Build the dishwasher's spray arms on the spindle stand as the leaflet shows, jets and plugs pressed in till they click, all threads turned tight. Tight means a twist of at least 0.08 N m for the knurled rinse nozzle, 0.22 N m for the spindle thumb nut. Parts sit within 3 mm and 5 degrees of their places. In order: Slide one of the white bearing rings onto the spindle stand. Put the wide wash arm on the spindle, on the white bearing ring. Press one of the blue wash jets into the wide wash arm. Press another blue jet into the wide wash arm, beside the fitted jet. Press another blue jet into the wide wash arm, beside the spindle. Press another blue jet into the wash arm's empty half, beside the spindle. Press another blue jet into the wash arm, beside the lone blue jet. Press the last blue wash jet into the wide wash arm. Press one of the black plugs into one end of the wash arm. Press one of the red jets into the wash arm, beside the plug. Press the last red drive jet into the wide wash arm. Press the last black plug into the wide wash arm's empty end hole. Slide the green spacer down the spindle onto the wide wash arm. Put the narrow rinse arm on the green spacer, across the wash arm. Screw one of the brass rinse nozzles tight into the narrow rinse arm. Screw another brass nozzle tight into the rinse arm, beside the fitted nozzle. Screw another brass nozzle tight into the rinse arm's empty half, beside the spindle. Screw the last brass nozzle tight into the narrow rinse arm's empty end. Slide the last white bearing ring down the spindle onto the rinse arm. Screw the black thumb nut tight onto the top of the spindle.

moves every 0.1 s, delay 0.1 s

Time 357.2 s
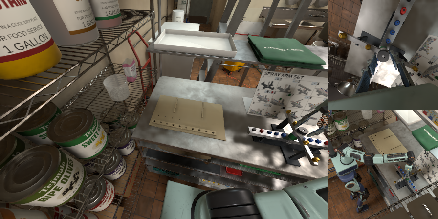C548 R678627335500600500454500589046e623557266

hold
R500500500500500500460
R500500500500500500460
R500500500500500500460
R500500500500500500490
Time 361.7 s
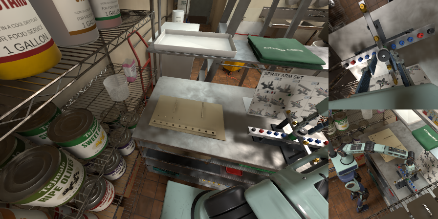C548 R678628335500600500407500537046e612540280

R500500500500459500500
R500500500500450500500
R500500500500449500500e505505492
R500500499500449500500
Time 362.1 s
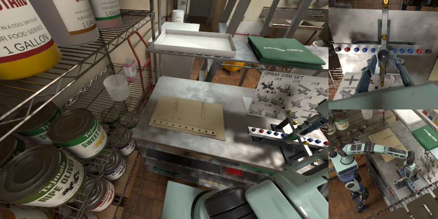C548 R678628335500600500400500495046e613541279

R500500499500449500500
R500500500500449500500
R500500501500449500500e506507492
R500500500500449500500
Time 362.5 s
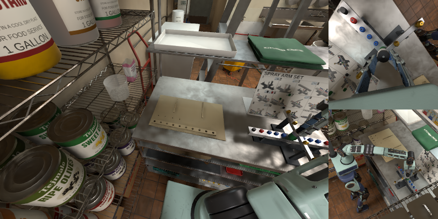C548 R678628335500600500441499419046e615543276

R500500499500448500500
R500500500500449500500
R500500500500449500500
R500500500500448500500e505507493
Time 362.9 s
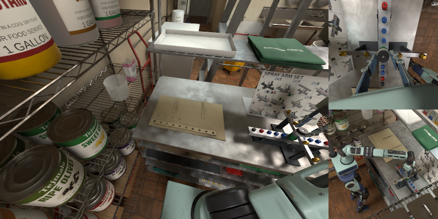C548 R678628335500600500515500401046e617545273

R500500500500449500500
R500501500500449500500
R500500501500449500500
R500500500500448500500e505508495
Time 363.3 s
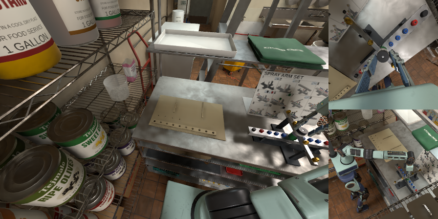C548 R678628335500600500580500440046e619548271

R500500500500449500500
R500500499500449500500
R500500501500448500500
R500501500500448500500e504508496
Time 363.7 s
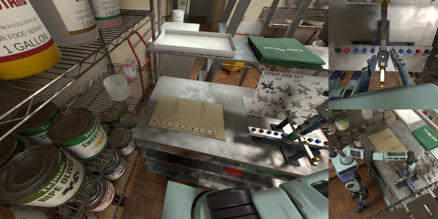C548 R678628335500600500599500514046e620550269

R500500500500448500500
R500500499500449500500
R500500500500449500500e503507497
R500500501500449500500
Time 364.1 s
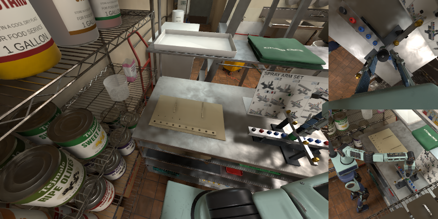C548 R678628335500600500560500580046e622553268

R500500500500448499500
R500500500500449499500e503506496
R500500500500452500500
R501500500500470500500
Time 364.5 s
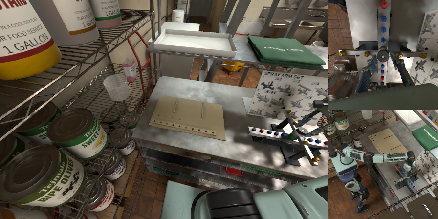C548 R678628335500600500485500599046e623556266

R500500500500490500500
hold
hold
R500500500500501500460
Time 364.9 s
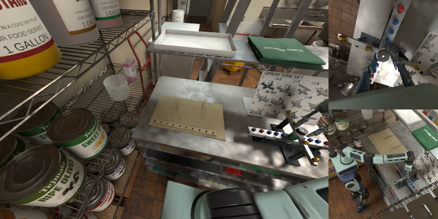C548 R678628335500600500460500591046e623557266

R500500500500500500460
R500500500500500500460
R500500500500500500461
hold
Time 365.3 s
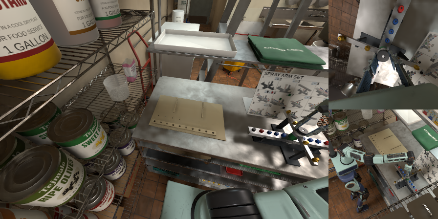C548 R678628335500600500460500592039e623557266

hold
R500500500500504500500
R500500500500522500500
R500501500500541500500e499497501
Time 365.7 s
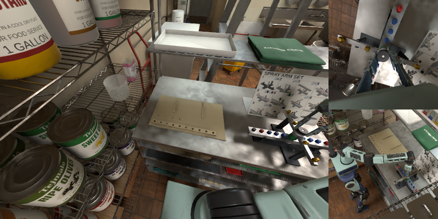C548 R678628335500600500466500594038e623557266

R500501500500550500500
R500501500500551500500
R500501500500551500500e498496502
R500501500500552500500
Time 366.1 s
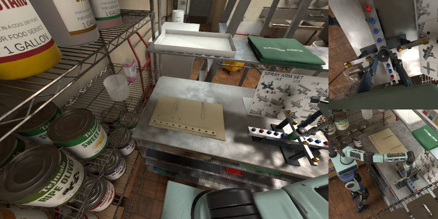C548 R678628335500600500539500592038e623554267

R500501501500551500500
R500501501500551500500
R500501501500551500500e498496502
R501501501500552500500
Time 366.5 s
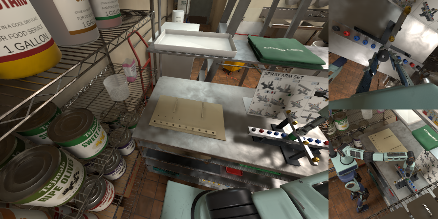C548 R678628335500600500588500547038e621552269

R501501501500551500500
R501501501500551500500
R501501501501551500500e497495503
R501501501500551500500
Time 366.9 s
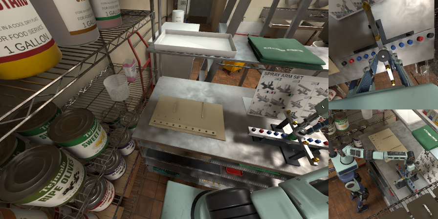C548 R678628335500600499592500461038e620549270

R501501501500551500500
R502501501500551500500e496495503
R501501501500552499500
R502501501500551499500
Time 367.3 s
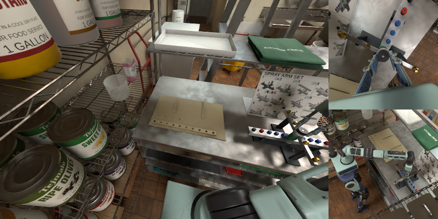C548 R678628335499600499539500408038e618547272

R502501501500552500500e496497503
R502501500500551500500
R502501500500552499500
R502501500500551499500
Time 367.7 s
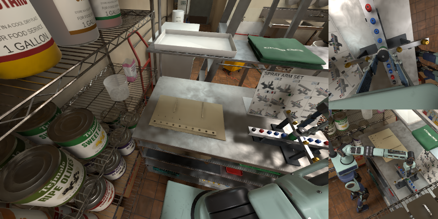C548 R678628335499600500462500408038e616545274

R502501500500551500500e496495505
R502501500500551500500
R502501500499551500500
R501501500499552500500e495497506
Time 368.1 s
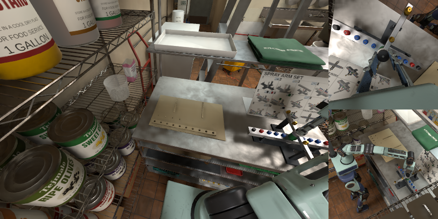C548 R678628335499600500408500461038e614542277

R501501500499552500500
R501501499500548500500
R501501499500529500500
R501501499500510500500
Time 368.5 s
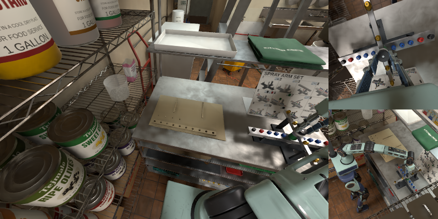C548 R678628335500600500405500532038e612540280

hold
hold
R501501500500500500510
R501501500500500500509
hold
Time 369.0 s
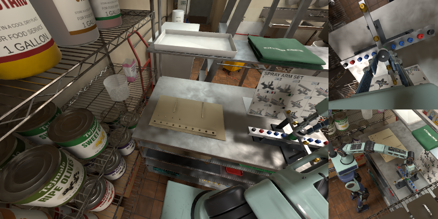C548 R678628335500600500406500535039e612540280

hold
R499499500500488500500
R499500500500467500500
R500500500500453500500e506505492
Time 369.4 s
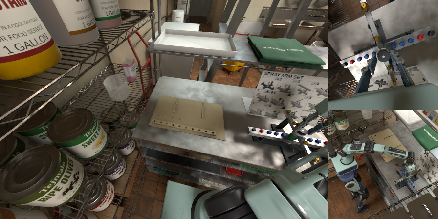C548 R678628335500600500404500528047e612540280

R500500500500450500500
R501500499500449500500
R500500501500448500500e505506493
R500500501500449500500
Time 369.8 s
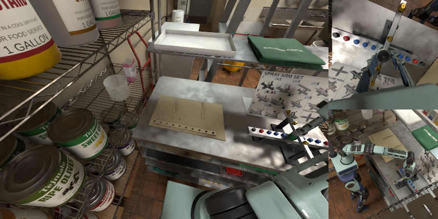C548 R678628335500600500411500455047e614542277

R500501500500449500500
R500500500500449500500
R499500500500449500500e505506492
R500500500500448500500
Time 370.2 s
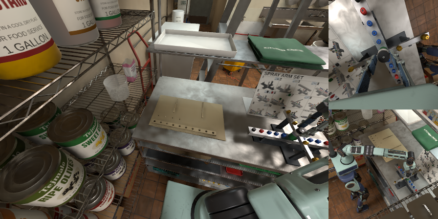C548 R678628335500600500467500405047e616544275

R500500499500449500500
R500500500500449500500
R500500500500449500500e505507494
R500500500500449500500
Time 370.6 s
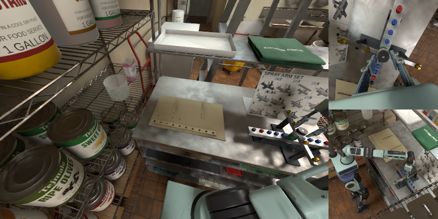C548 R678628335500600500545500411047e618546272

R500500500500449500500
R500500500500449500500e504507495
R500501500500449500500
R500501500500449500500
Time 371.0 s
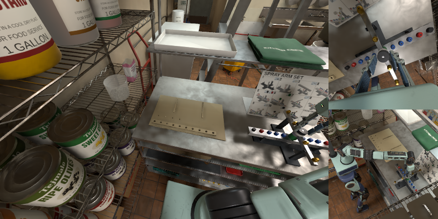C548 R678628335500600500595500468047e620550270

R500500501500449500500e503507497
R500500500500448500500
R500500499500449500500
R500500500500449500500e503507496
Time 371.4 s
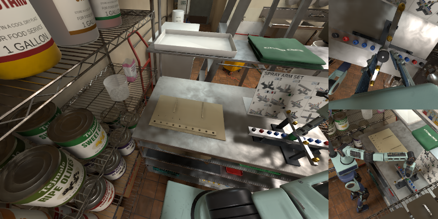C548 R678628335500600500589501545047e621552268

R500500501500448500500
R500500500500449500500
R500500500500449499500e503506496
R500500500500449499500
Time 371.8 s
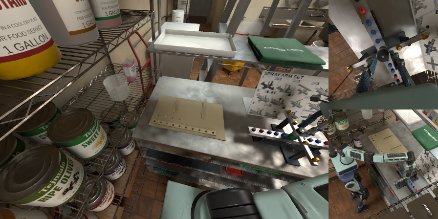C548 R678628335499600500532501595047e622555267

R500501500500449500500
R500500500500461500500
R500500500500481500500
hold
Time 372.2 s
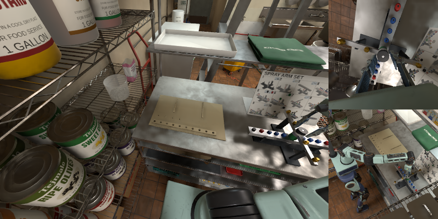C548 R678628335500600500462500593047e623557266

hold
R500500500500500500460
R500500500500500500460
R500500500500500500460
